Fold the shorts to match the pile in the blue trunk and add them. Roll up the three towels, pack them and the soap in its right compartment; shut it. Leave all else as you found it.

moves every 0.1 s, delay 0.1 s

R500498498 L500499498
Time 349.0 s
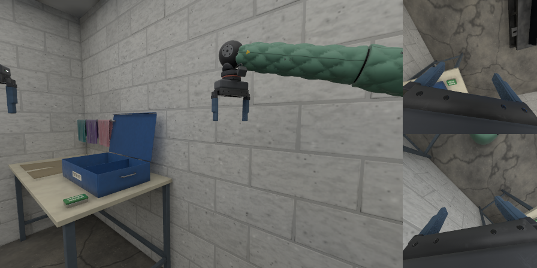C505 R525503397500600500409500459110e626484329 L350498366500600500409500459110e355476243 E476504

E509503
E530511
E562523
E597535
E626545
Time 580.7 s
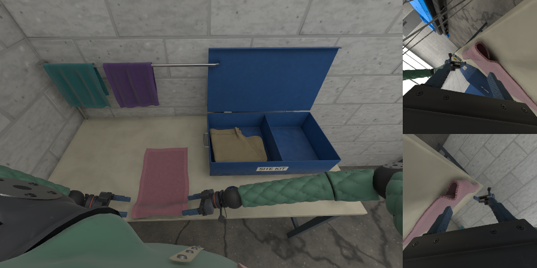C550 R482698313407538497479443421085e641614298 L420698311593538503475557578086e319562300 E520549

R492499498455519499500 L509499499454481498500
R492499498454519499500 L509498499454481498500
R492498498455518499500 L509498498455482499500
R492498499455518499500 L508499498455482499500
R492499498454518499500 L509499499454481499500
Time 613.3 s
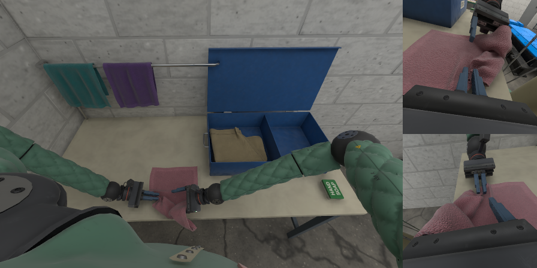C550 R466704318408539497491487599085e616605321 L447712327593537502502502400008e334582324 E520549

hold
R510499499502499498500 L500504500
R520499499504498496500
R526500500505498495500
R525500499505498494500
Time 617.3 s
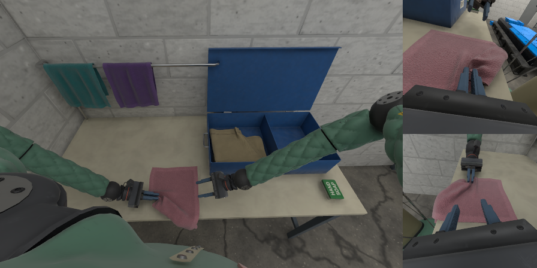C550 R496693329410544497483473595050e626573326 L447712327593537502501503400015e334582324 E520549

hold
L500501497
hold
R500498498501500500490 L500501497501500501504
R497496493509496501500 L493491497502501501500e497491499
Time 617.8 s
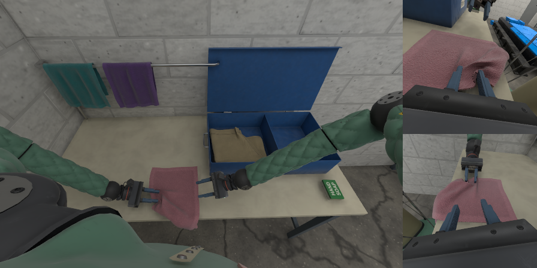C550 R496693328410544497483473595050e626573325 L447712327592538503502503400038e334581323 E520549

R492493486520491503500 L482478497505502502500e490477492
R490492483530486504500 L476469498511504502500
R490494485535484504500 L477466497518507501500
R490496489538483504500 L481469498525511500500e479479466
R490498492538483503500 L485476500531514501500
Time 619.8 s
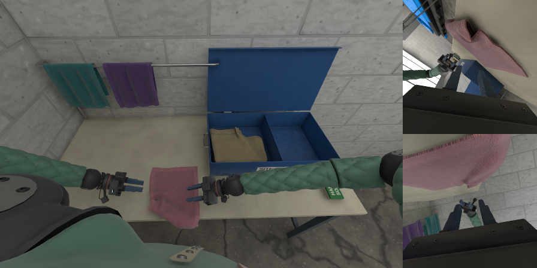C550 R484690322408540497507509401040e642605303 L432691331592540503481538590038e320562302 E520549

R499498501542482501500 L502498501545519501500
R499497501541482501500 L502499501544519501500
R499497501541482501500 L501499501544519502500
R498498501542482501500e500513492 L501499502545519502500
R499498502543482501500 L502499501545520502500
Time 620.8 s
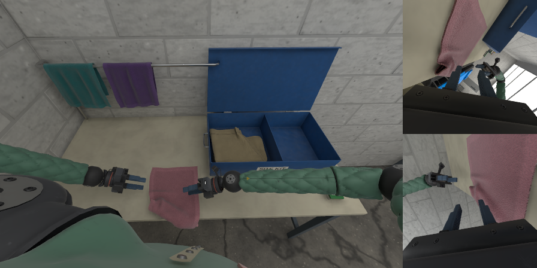C550 R483689325409542497540589519040e643614296 L433691334591541503539412527038e320563303 E520549

R498497506540481499500 L503499503544519502500
R498497509538481497500 L503498505544520503500
R498497513534483495500 L503499506543520504500
R498497516530484493500 L504499508541520504500
R498497519527485492500 L505500510539520506500
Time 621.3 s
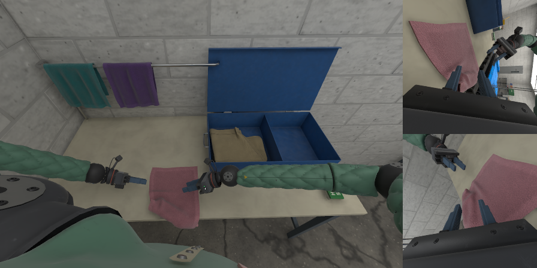C550 R481688330412548497526553581040e642614298 L434691338590543503538425445038e320563304 E520549

R498497519524485490500 L505501512536519508500
R499497520521486489500 L506501513533519509500e503502509
R499496521518487488500 L507502514530518510500e504502511
R499498521514488488500 L508502517528518512500
R499498520511491488500 L508503518524517514500
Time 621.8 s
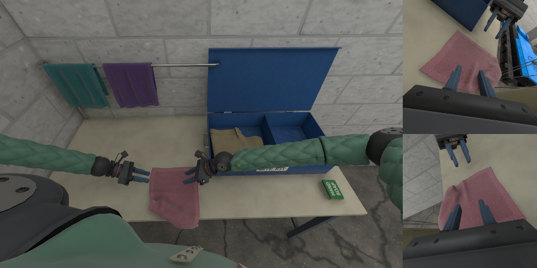C550 R481687341423564498509514599040e633595314 L437692344584554502520473406038e321563305 E520549

R500500518507494489500 L507503517515511514500
R500501516504496490500e476480520 L505503514507505512500
R500503515503497490500e475482519 L505503513504504511500
R500504514503498489500e475486517 L505503512502504511500
R500507513502498489500e475491515 L504505512502503512500
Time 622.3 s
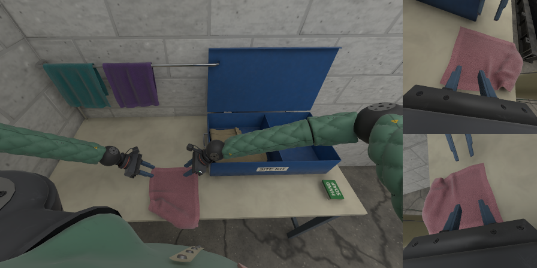C550 R480689351437578498500503600040e622583325 L440695352571571502506496400038e324564310 E520549

R499508513502498490500e473492515 L504505512502502512500
R500511515502498490500 L504506511501502513500
R500515515501499489500 L504508510501501514500e515506524
R500520515501499488500 L505511509501501515500e516510524
R500526513501499489500 L504518506500500515500e518516525
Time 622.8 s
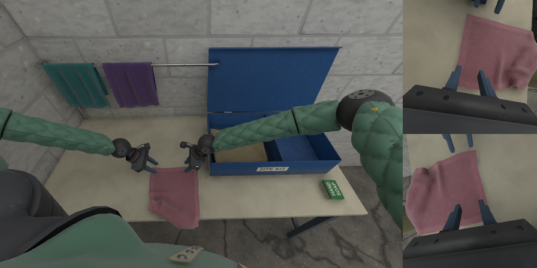C550 R480695359453588498498501600040e610577332 L442699359553585501503499400038e329564320 E520549

R500533510501499492500 L504524505500500514500e521518528
R501532505501500495500 L503524502500500511500
R501516501 L503512500
R501503499
hold
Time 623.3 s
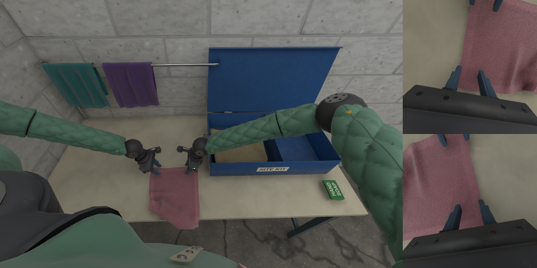C550 R480708362462593499497500600040e599582334 L443709361538593501503500400038e337570328 E520549

hold
hold
R501503499 L500503499
R501508500 L501507499
R501510499 L501510499
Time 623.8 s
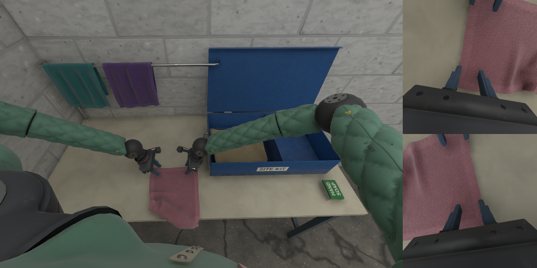C550 R480709363463593499497500600040e599583335 L443709361538593501503500400038e337570329 E520549

R500509499 L501509499
R500508499 L500509499
R500507499 L500507498
R500504498 L501504498
hold
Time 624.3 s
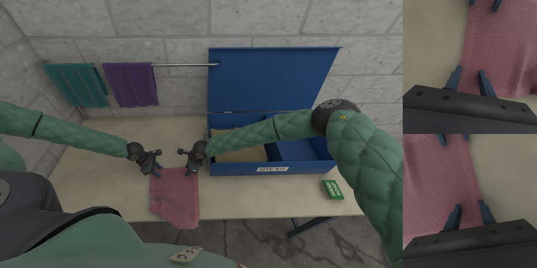C550 R480714363462593499497500600040e597587334 L443714361538593501503500400038e339573331 E520549

R500501498500500500496 L501501498500500500496
hold
hold
R501501498500500500496 L500501498500500501496
hold
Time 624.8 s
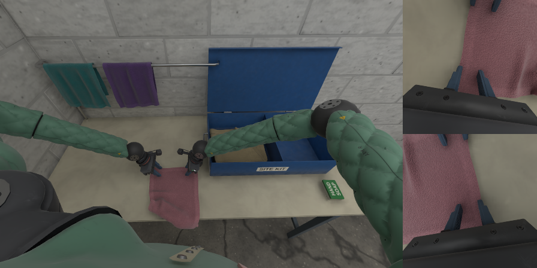C550 R480714364462593499497500600033e597587334 L443714362538593501503500400031e339573332 E520549

R500501498500500500496 L501501498500500500496
hold
R500501498500500500496 L501501498500500500496
hold
R501501498500500500496 L500501497500500501496
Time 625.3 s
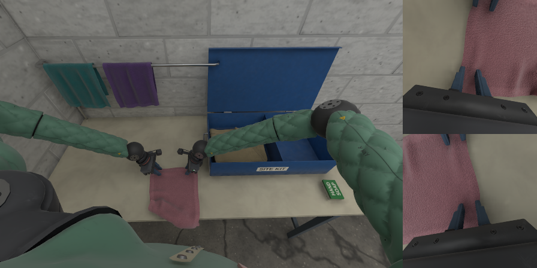C550 R480714364462593498497500600026e597587334 L443714362538593501503500400024e339573332 E520549

hold
R501501498501500500496 L500502498500500500496
hold
R501501498500500499496 L500502498500499500496
hold
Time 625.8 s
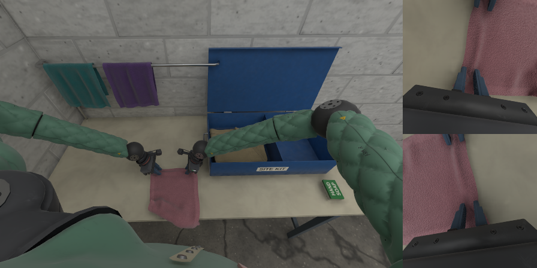C550 R480714364462592499497500600015e598587334 L443714362538592501503500400014e339573332 E520549

R501501499500500500496 L500502498500500501496
hold
R501501498500500500497 L500502498500500501497
hold
R501501498501500499497 L500502498500500501497
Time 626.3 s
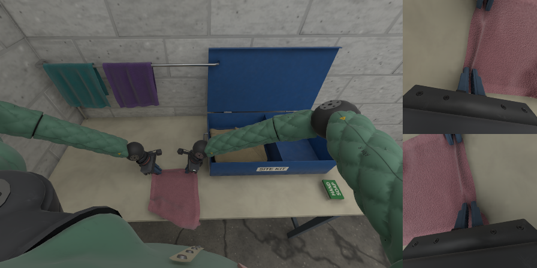C550 R479714364462592498497501600009e598588334 L443714362538593501503500400007e339573332 E520549

hold
hold
hold
hold
L500502498500500500506
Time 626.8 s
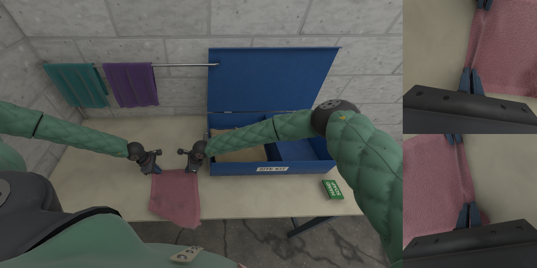C550 R480714364462593499497500600005e597587335 L443714362538593501503500400005e339573332 E520549

hold
hold
hold
R502499497499500500500 L500500497
R502490491497500500500 L500491491497500501500
R502480485495500499500e504491501 L500480485495500501500
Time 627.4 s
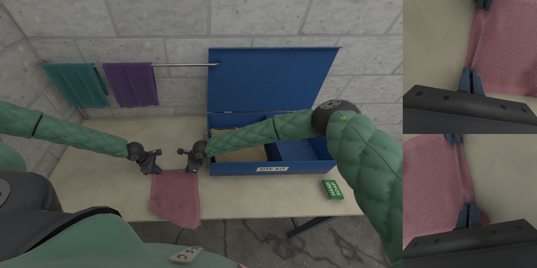C550 R480714363462592498497501600005e598587334 L443714362538592501503500400005e339573332 E520549

R503471480494500499500e506485502 L501471481493500500500
R503468478493500499500e507486501 L501468479492500500500
R503468477491500500500e509491499 L501469477491500500500
R503468476490500500500e510493498 L501469476491500500500
R503468475489500499500 L501469475490500500500
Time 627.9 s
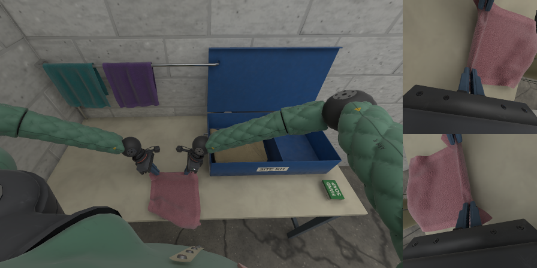C550 R480700353462592487497513599005e602579334 L444700352538592489503487401005e334568326 E520549

R503468474489499499500 L501468474489500501500
R503467474489499499500 L501467473488500500500
R504467473488500499500 L501467473488500500500
R504467473488500499500 L501467472488500500500
R503468472488500500500 L502468471488500500500
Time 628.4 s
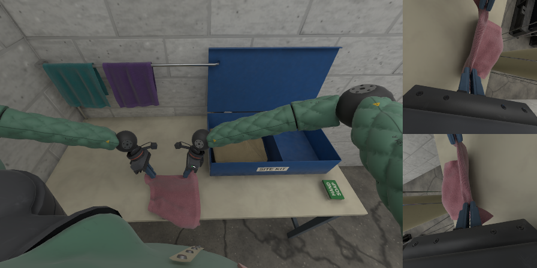C550 R481684341463588470498532595005e609574333 L445684340539588472503469405005e328563317 E520549

R503469470489499500500 L502470471488501500500
R504473470489499499500 L502473470489501500500
R503477469489499499500 L501477468489500500500
R502481466488500499500e503504498 L500480466489500500500
R502484464489500499500 L501484464489500500500
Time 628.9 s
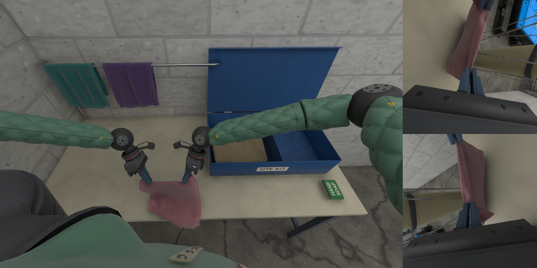C550 R482671326464581453497549587004e614573331 L445671325539581456503451413005e324561311 E520549

R503486463489500499500 L501487463489501500500
R503489463490499500500 L501489463489501500500
R503490463490499500500 L501490463489500500500
R503490463490500500500 L501490462489500500500
R503489463490500499500 L501490463490500500500
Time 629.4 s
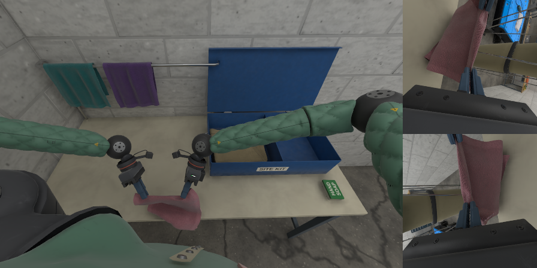C550 R482666309464571440497564577004e617576329 L446666307540571442503436423005e322560307 E520549

R503489463489499499500e502511497 L501490463490500500500
R503490465490499499500 L501490465490501500500
R502493477494500500500 L500493477
R502496490497500500500
R502498498499499500497
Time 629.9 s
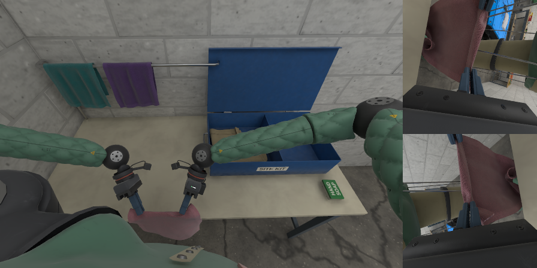C550 R483662294464562431498574567004e619580328 L446662293540562433502426433005e321560306 E520549

hold
hold
R502499499500500500506
hold
hold
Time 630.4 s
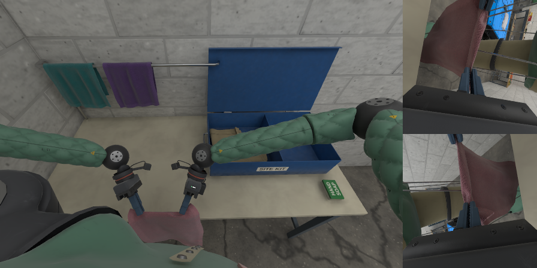C550 R483662294464562430498574567004e619581327 L447662293540562433502426433005e321560305 E520549

hold
hold
hold
hold
hold
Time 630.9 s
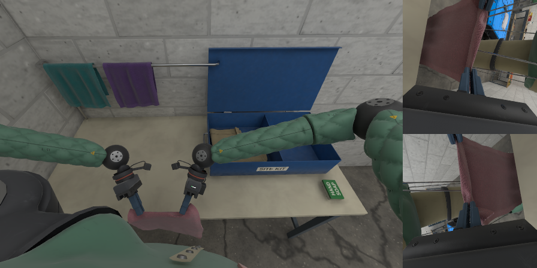C550 R483662294464562430498574567004e619581327 L446662293540562433502426433005e321560305 E520549

hold
hold
hold
hold
hold
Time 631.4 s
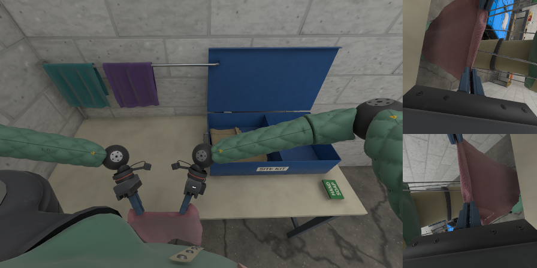C550 R483662294464562430498574567004e619581327 L446662293540562433502426433005e321560305 E520549

hold
hold
hold
hold
hold
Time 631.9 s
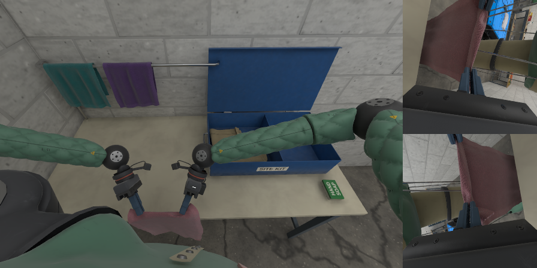C550 R483662294464562430498574567004e619581327 L446662293540562433502426433005e321560305 E520549

hold
hold
hold
hold
hold
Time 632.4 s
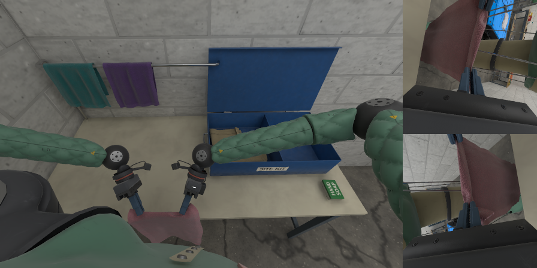C550 R483662294464562430498574567004e619581327 L446662293540562433502426433005e321560305 E520549

hold
hold
hold
hold
hold
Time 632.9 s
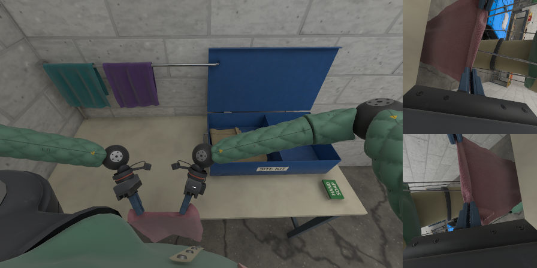C550 R483662294464562430498574567004e619581327 L446662293540562433502426433005e321560305 E520549

hold
hold
hold
hold
hold
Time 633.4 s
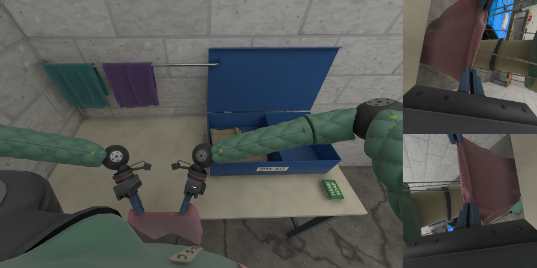C550 R483662294464562430498574567004e619581327 L446662293540562433502426433005e321560305 E520549

hold
hold
hold
hold
hold
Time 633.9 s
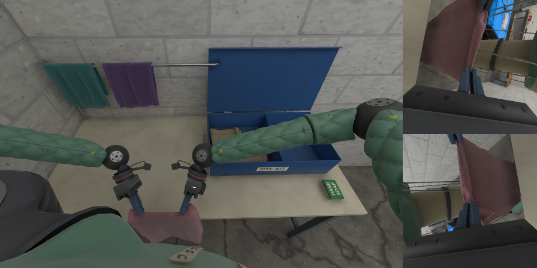C550 R483662294464562430498574567004e619581327 L446662293540562433502426433005e321560305 E520549

hold
hold
hold
hold
hold
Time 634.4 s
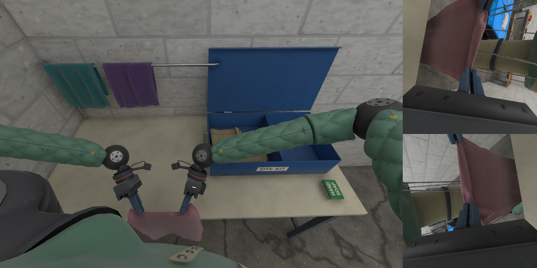C550 R483662294464562430498574567004e619581327 L446662293540562433502426433005e321560305 E520549

hold
hold
hold
hold
hold
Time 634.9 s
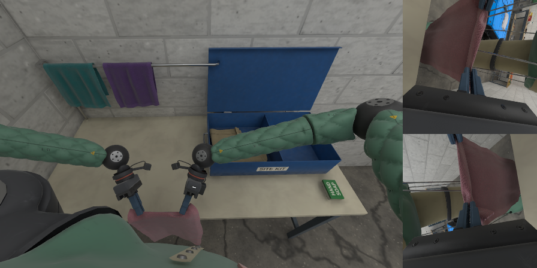C550 R483662294464562430498574567004e619581327 L446662293540562433502426433005e321560305 E520549

hold
hold
hold
hold
hold
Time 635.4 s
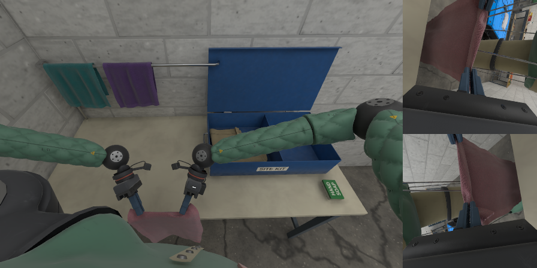C550 R483662294464562430498574567004e619581327 L446662293540562433502426433005e321560305 E520549

hold
R496511513505500500500 L495511513504500501500
R491524528510500500500 L490524528509500501500
R489531537512500500500 L486532537512500501500
R489531537512500500500 L487531537512500501500
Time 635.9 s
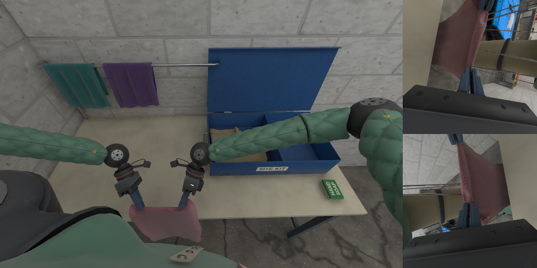C550 R480669302464567435497568573004e616581329 L444669301540567438502431427005e322561307 E520549

R489531537513500500500 L487530536513500501500
R490531537514500500500e476500510 L488530537513500501500
R491528537513500500500e476501509 L489528537513500501500
R492525537512500500500e478504507 L490526537512500501500
R493523537511500500500 L491523537511501501500
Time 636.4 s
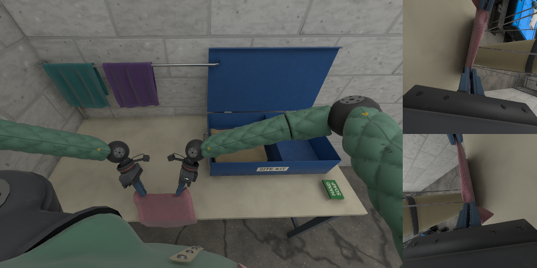C550 R474685321463579451497552585004e607583332 L438685320539579453503448415005e324563310 E520549

R494522538511500500500 L492522538511500501500
R495519538510500500500 L493519538510500501500
R496517539509500500500 L494517538509500501500e510504518
R497516539509500499500 L495516538509500501500
R497516539509500499500 L495515539509500501500
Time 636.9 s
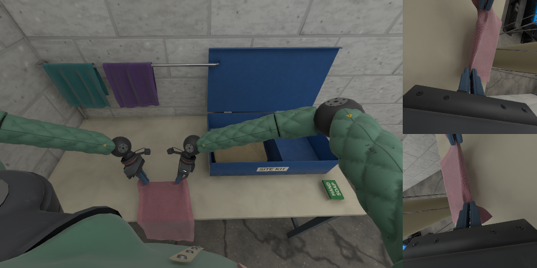C550 R471696341463586464497538593004e599586334 L435696339539586466503462407005e327565316 E520549

R497515538509500500500 L495515538509500501500
R497514538509500500500 L495514539508500501500
R498512539508500500500 L496513539508500501500
R498510541507500500500 L496511540508500501500
R499508542507500500500e480510502 L497508542507500500500e514505520
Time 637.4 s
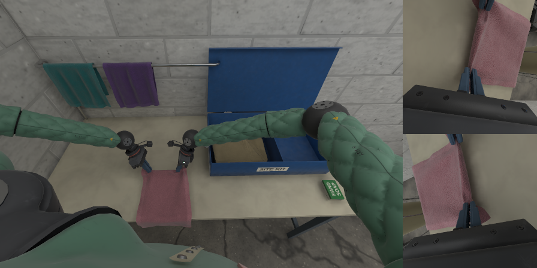C550 R469704360463590475497525597004e592589335 L433704359538590478503475403005e332568323 E520549

R499507543506500500500e478510502 L497506544506500500500
R500504544506500500500 L497504545505500501500
R500503545505500500500 L498503545505500501500
R501501546505500500500 L498501546505500501500
R500501545504500499500 L499500545504500501500
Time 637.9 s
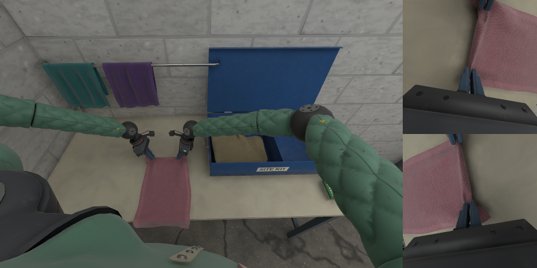C550 R468707383462591483497517599004e584593335 L431707382538591486503484401005e338570330 E520549

R500501545504500499500 L498500545504500501500
R500500546504501500500 L498500545504500501500e521508523
R500500546505501500500 L498501545504500500500
R501500543505500500500 L499500543504500500500
R501499526 L499500526503499501500
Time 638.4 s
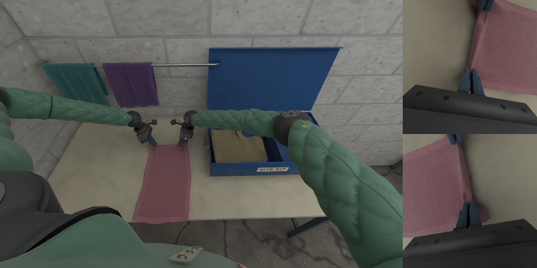C550 R467709406462592489497511599004e572599335 L431709405538592491502489401005e345573338 E520549

R502498509
L499497499501500501500
hold
hold
hold
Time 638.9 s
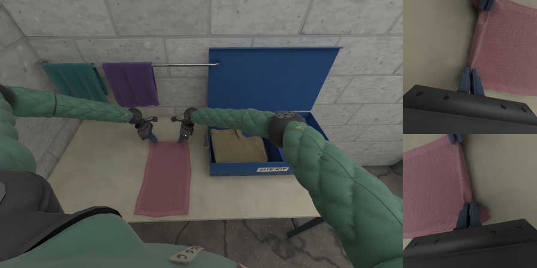C550 R467709411462592491497509600004e568600335 L431709410538592493503491400005e347574341 E520549

hold
R501503501503500499490 L500503500503500501490
R501507503505500500500 L500507502505500501500
R501509503506500500500 L499510502506500500500
R502509503506500500515 L499509502506500500514
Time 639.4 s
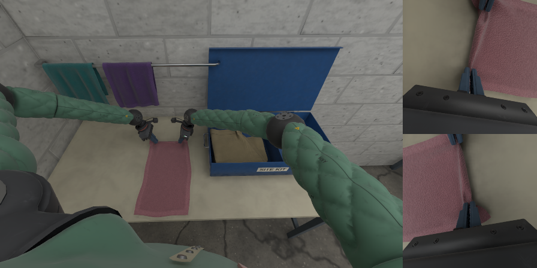C550 R467711412462592494497505600004e568601334 L431711411538593497503495400004e348574341 E520549

R502504504 L500506502504500501500
R502500505502500499533 L500501504502500501532
R501497506 L500498506
R500496505501500500507 L500496505
R500490503 L501490502
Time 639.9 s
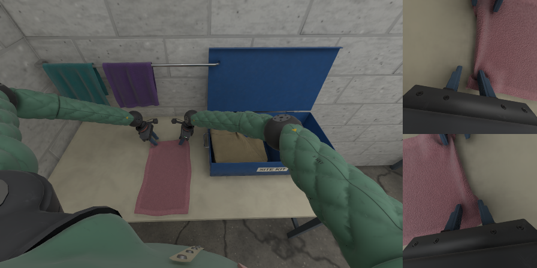C550 R467713415463593498497501600038e566602334 L430713414538593501503500400036e349576341 E520549

R500483500 L501483500501500500504
R500478498 L501479498
R501479498 L501480497e500495501
R501486498 L501486498
hold
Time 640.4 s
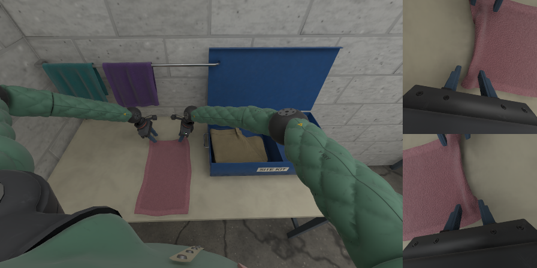C550 R467706416462593499497500600038e569597336 L430706415538593502503501400040e346572340 E520549

hold
hold
R501484483500500501500 L500486485500500498500
R502471466500500502500 L501474469500500495500
R503467456500500503500e530476504 L500472459500500492500
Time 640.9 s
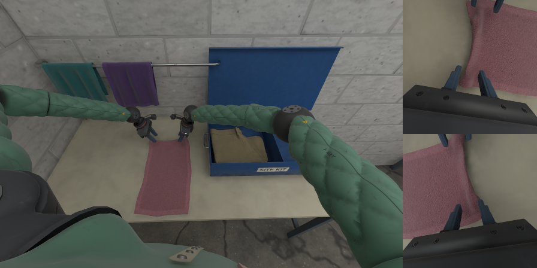C550 R467702411462592499497500600038e572595335 L430703410540592501503500400040e345571337 E520549

R501473452500500504500 L501478457500500491500
R501479451500501505500 L501486457500499491500
R502486453499501507500 L502493460500499490500
R502489454498502508500 L502497460499498490500
R502491455497502508500 L502497459498498490500
